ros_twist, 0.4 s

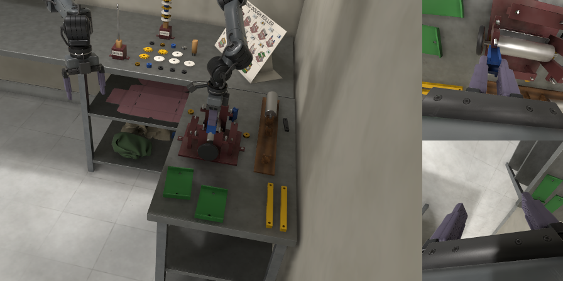R 284 -321 312, 17 -4 -98, 21 98 0, 94. L 481 60 186, -1 0 -100, -69 72 1, 20. Base. Camera 1395 -779 1084, -57 53 -62, 61 78 10

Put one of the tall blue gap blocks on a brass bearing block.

right_twist: {linear: {x: 0.000, y: 0.000, z: 0.000}, angular: {x: 0.00, y: 0.00, z: 0.00}}
right_gripper: {position: 0.094}
left_twist: {linear: {x: -0.001, y: 0.001, z: -0.082}, angular: {x: 0.00, y: 0.00, z: 0.00}}
left_gripper: {position: 0.000}
cmd_vel: {linear: {x: 0.000, y: 0.000}, angular: {z: 0.000}}
